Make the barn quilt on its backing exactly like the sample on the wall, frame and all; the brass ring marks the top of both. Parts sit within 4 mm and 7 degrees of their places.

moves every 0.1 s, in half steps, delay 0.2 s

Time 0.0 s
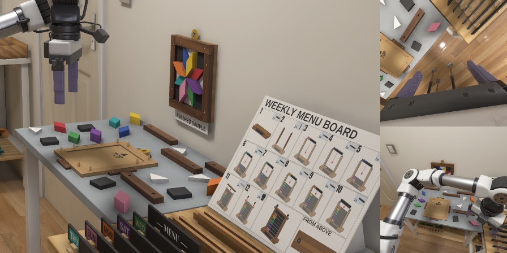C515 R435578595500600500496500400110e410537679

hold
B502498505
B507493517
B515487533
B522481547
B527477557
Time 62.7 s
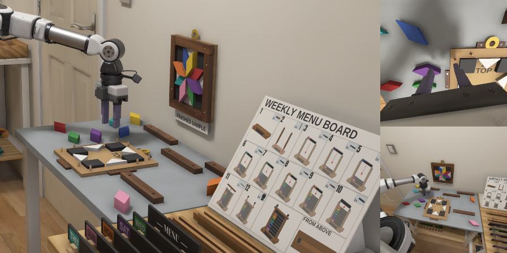C515 R442629723499600499568501427048e355553731

R526518586503478498500
R520524563501484497500
R511524536
R504522517502498499500
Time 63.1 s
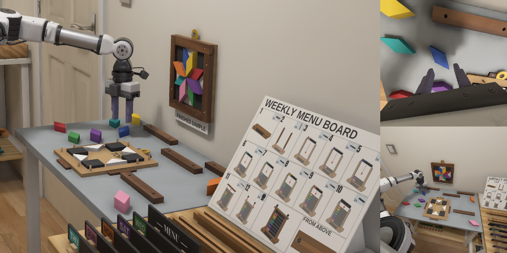C515 R449632747500600500582500442048e361556731

hold
hold
R502500499
hold
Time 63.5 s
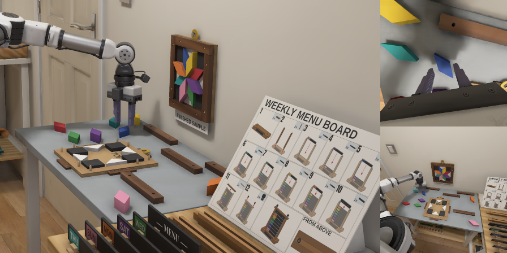C515 R450636750500600500583500444048e363559731

hold
R500502500
R499512498
R501524497500498500500
R501526497
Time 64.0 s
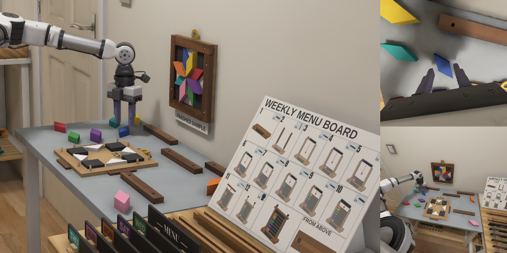C515 R450636750501600500583500444048e363559731

R499522498500500500480
R500514500
hold
hold
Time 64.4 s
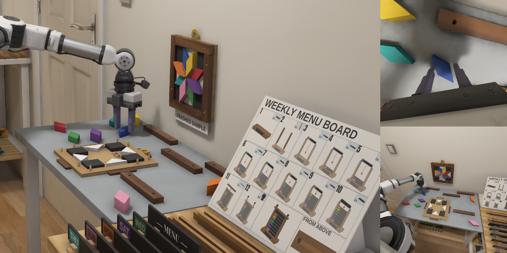C515 R450641750500600500583500444048e364562732

hold
hold
R500496500
R500484500500500500493
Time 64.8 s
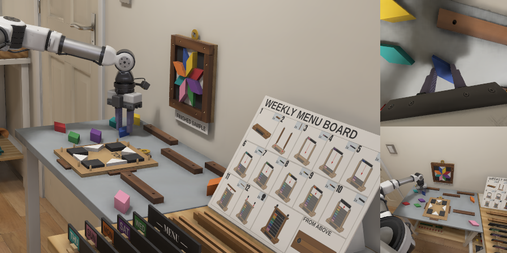C515 R450641750500600500583500444034e364562732

R499466496
R499448469500506500500
R498438439500514500500
R500452409501520502500
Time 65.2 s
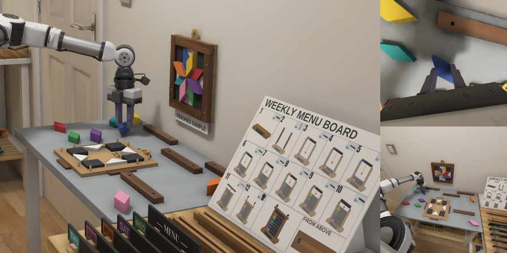C515 R450636749501600500583500444034e363560732

R502474386499526503500
R501490375498528501500
R500498373498528501500
R499504376498528501500e523504499
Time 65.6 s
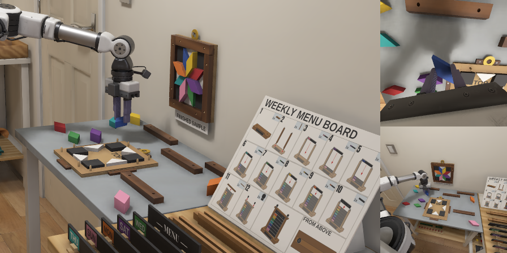C515 R450627727500600501572501431034e361553731

R500510380498526501500
R500520399498522501500
R499530426500518500500
R500532460
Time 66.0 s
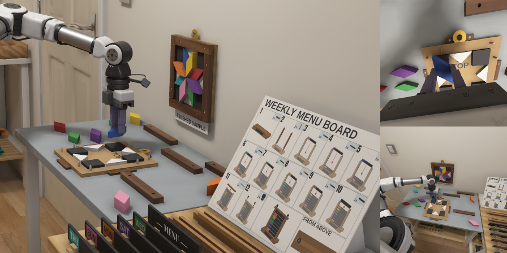C515 R450629701500600501557501418034e366552731

R500526486
R501514497
hold
hold
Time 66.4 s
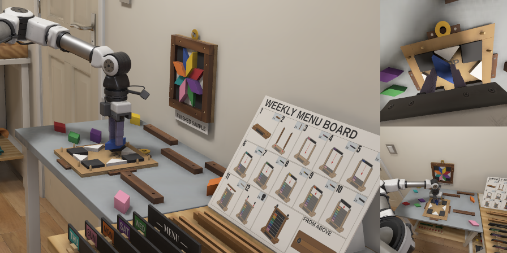C515 R450635693500600501552501415034e371555730

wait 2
R499502503
R499504503
R500508500
R500510500
R500510500
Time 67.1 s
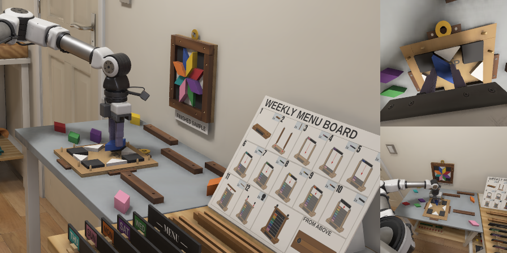C515 R450635694500600501552501415034e371556730

R501510502
R504510502
R504510502
R501510502
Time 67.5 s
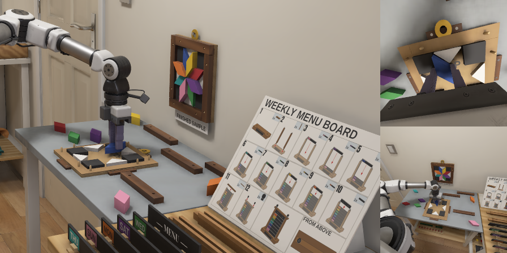C515 R450638694500600501552501415034e371557730

hold
hold
hold
R500500500500500500510
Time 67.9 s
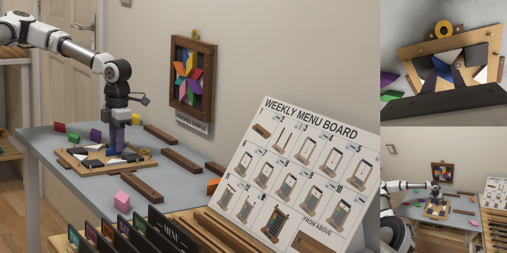C515 R451640694500600501552501415034e372558730

R500500500500500500506
hold
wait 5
R500494500
R500480500
